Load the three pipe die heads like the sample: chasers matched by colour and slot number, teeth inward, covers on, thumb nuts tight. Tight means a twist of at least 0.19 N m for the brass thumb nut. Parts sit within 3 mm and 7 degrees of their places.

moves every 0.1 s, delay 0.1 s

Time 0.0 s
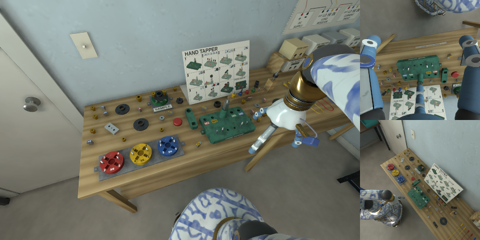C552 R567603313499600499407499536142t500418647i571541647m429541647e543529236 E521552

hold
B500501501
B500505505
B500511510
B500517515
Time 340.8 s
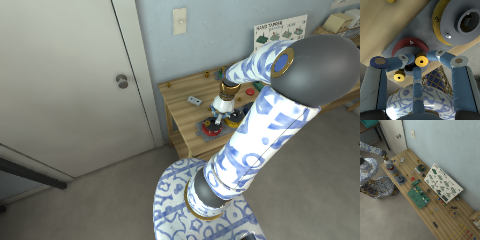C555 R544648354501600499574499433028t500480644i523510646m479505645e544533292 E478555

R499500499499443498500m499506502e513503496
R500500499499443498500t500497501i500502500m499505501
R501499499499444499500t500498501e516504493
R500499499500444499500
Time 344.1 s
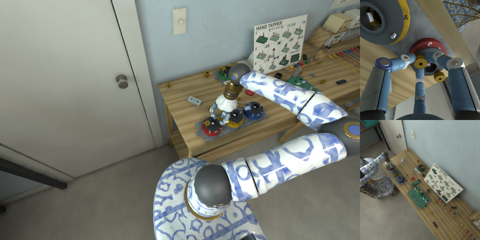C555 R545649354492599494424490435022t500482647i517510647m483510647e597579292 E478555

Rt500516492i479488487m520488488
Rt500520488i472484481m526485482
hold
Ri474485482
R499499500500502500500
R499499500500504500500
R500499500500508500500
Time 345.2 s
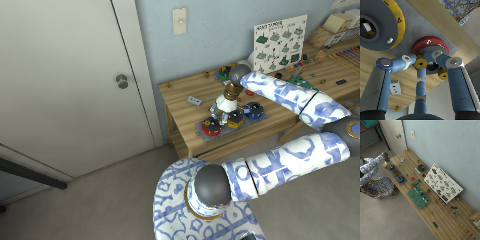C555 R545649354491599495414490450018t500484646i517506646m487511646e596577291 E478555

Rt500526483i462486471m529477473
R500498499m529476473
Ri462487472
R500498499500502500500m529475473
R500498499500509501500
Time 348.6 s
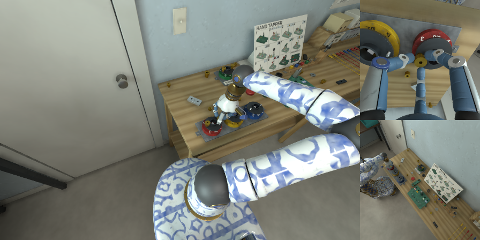C555 R545648354490599499401490494029t500478645i521508646m481513646e594570286 E478555

R499500501500467499500i500502501
R499501501500464499500t500499501e505516512
R499503501499466499500i500501500m500499500
R500503501499478500500
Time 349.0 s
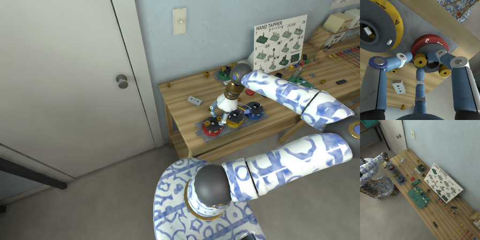C555 R545648354491599495413490451035t500475646i522512647m478514647e596577290 E478555

R500501500500492500500
hold
hold
Rt500503500i498499500m503499500
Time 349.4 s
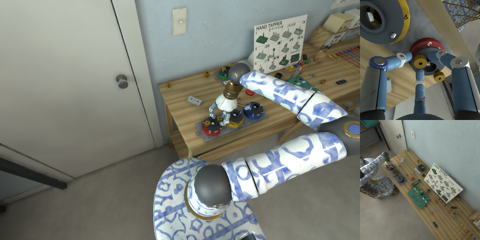C555 R545649354492599493425490435035t500474647i522513647m478513647e597579292 E478555

Rt500505500i496498500m505497500
Rt500505500i496498500
Rt500505500i496498500m505497500
Rt500505500i496498500m505497500
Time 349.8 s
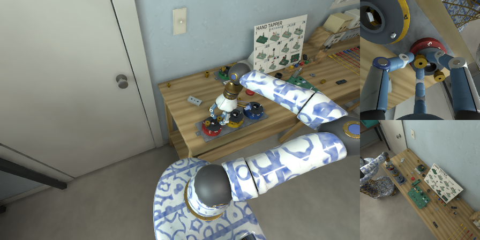C555 R545649354492599493424490435026t500479647i519511647m482511647e597579292 E478555

Rt500505500i496498500m505497500
Rt500501500i498499500m501500500
Rt500511494i486492492m514492491
Rt500522487i473484481m527484480
Rt500530481i465480471m536479470
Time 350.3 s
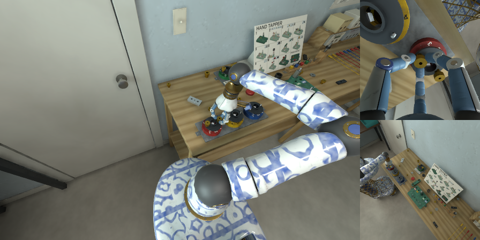C555 R545649354492599493424490435021t500482647i517510647m484509647e597579292 E478555

Rt500528482m535480471
R500499500500502500500m535481471
R500499501500504500500
R500499500500508500500i467479473
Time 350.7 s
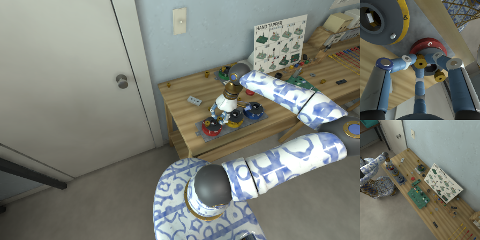C555 R545649354492599493423490437017t500484645i515510646m485508646e597579292 E478555

R500499500500512500500
R500499500500516500500
R501499500500517500500t500524485i468482475m531480475e500496494
R501499499500511500500t500519490i473488483m523483483
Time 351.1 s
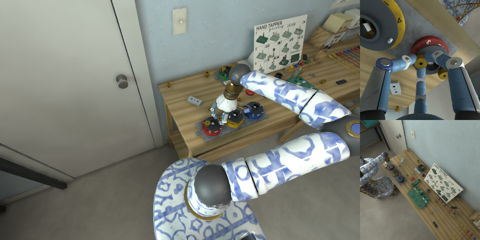C555 R545649355491600495412490453017t500484645i517507646m488511646e596577291 E478555

Rt500521488i469488480m525480480
Rt500524486i466486476m527478476
Rt500527483i463485472m530476472
R501499499500501501500m530475472
R501499499500509501500i463486472
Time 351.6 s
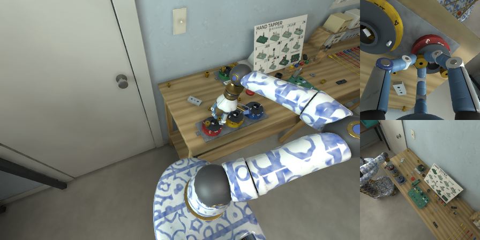C555 R545649354491600496409490459017t500485645i517506646m488511646e596576290 E478555

R501499499500515500500
R501499499500512500500
Ri461488472m528473472
hold
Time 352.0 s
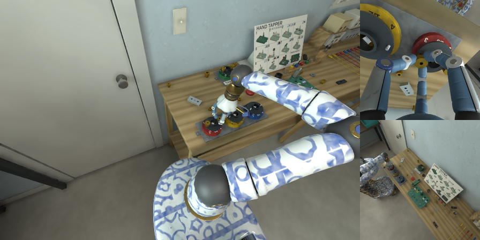C555 R545649355490599497405490472018t500485645i518505646m489512646e595574289 E478555

Ri461489472m527471472
R500499499500502500500t501526484i460490472m527470472
R501499499500509500500
R501499498500516500500
R501499498500513500500t501526484i460492472m526469472
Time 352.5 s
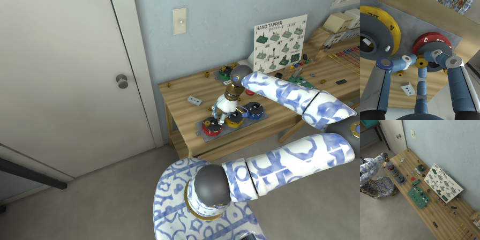C555 R545649354490599498403490477018t500485645i518505646m489512646e595574288 E478555

hold
Rt501526483i462494473m527467469
hold
R500499501500502500500t501526484i462495474m527465469
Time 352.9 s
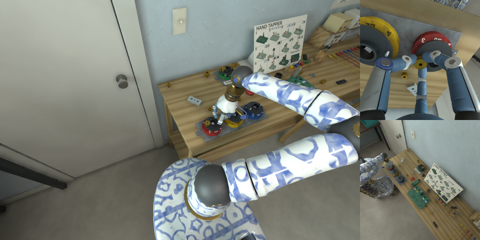C555 R545649354490600499401490488017t500485645i515504645m487513646e594572287 E478555

R500499501500509500500
R500499501500516500500t501526484i462496474e499496496
R500499501500513500500t501526484i462497474m526464468
Rt501526484i462499475m526463468
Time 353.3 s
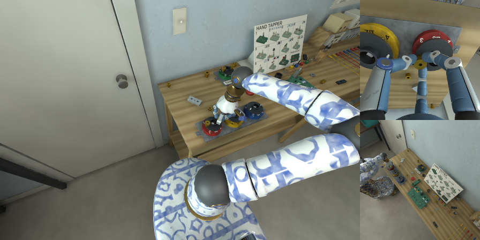C555 R545649354490600500400490502017t500485645i515504645m488514646e594571286 E478555

Rt501526484m526462468
Rt501526484i462500475m526462467
Rt501520489i469498482m523468475
Rt500507497i490498496m509491495
Rt500499500i501500500m500500501
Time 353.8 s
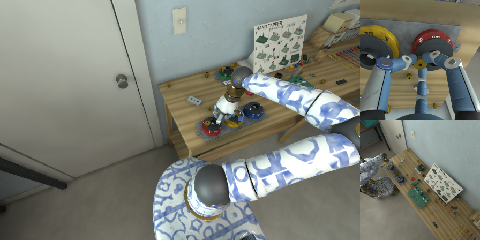C555 R545649354490600500401490503017t500485645i515504645m487514646e594570286 E478555

Rt500499500i501501500m499500500
Rt500498500i500502500m497500500
Rt500498499i500502499m497500499
Rt500494500i503505500m493501500
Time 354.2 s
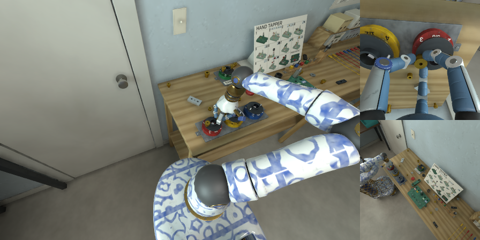C555 R545649354490600500401490504022t500482646i519503646m487516647e594570286 E478555

Rt500492501i505508501m492500500
Rt500494501i506509501m493499500
Ri503506501m496498500
Rt500499501i501505501m498498500
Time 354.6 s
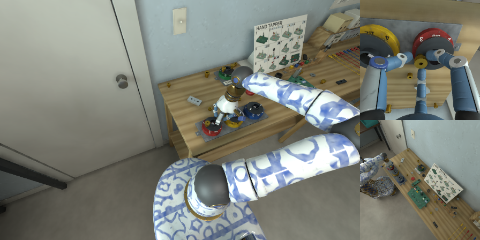C555 R545649354490600500401490504032t500476646i522509646m480516647e594570286 E478555

Ri500505501
Rt500499500i500506501
Ri500507501
hold
R499498500t500501500i499505501m501499500
R499486500t500501500
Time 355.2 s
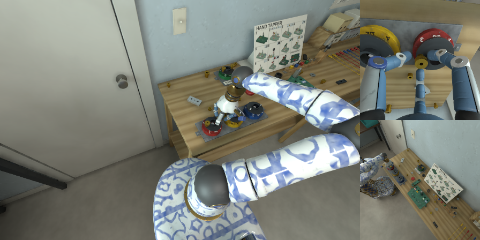C555 R545649354490600500401490504036t500474646i523511646m477514647e594570286 E478555

R499474500501502501500i500501500m500499500
R498473498501511500500i500498500
R495479497500521500500
R491488497500534501500
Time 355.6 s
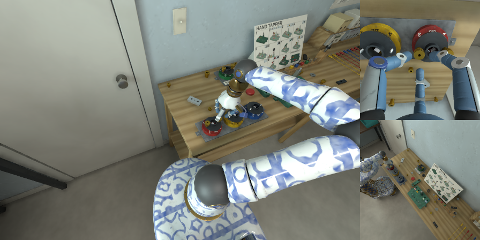C555 R545642354490599501401490507036t500474646i522515647m478513647e592566283 E478555

R489496495500544501500
R488499494500548501500e474469490
R487500494500550501500e469468491
R487500494500550501500e463467492
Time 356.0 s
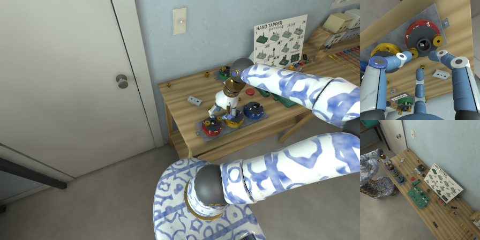C555 R541637352493599507424490564036t500474646i523513647m478513647e582554278 E478555

R488500494501550501500e458467494
R487499495501551501500e454469496
R487500495500551501500
R488500495500550501500
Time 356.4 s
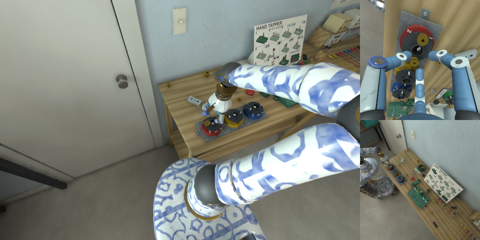C555 R536637350499599510479489597035t500474646i522513647m478513647e564539276 E478555

R488500495501549501500
R489502495501544501500
R491507496500537501500
R494515497500525501500
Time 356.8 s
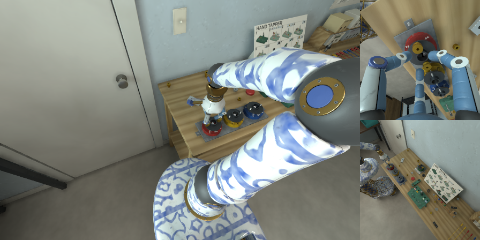C555 R531638348506599509556489582035t500474646i522513647m477513647e543530276 E478555

R496520499500513500500e474497516
R499516500500506500500e489499513
hold
hold
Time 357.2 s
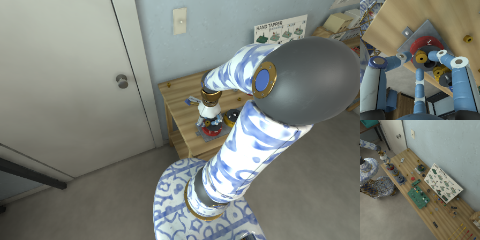C555 R529645347508599507576489565036t500474646i522513647m477513647e532529281 E478555

hold
R500505500
R501509500
R501509500
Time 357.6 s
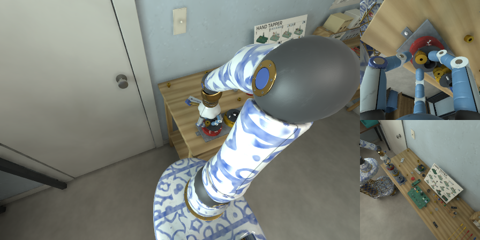C555 R529645347508599507576489564036t500474646i522513647m477513647e533529282 E478555

R500506500
R499503500
R500501500
hold
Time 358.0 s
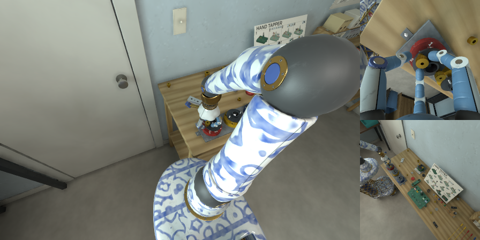C555 R529649347508599507576490565036t500474646i522513647m477513647e536530285 E478555

hold
Rt500502500i497498500m503499500
Rt500504500i496497500m505498500
Rt500504500i495497500
Rt500504500i495497500m505497500
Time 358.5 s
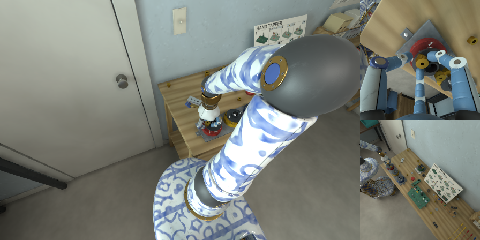C555 R529649347508599507576489565030t500477646i520511647m480512647e536530285 E478555

Rt500504500i498499500m505497500
Rt500504501i500500499m505497500
Rt500504500i500500499m500500499
Rt500505500m500500499
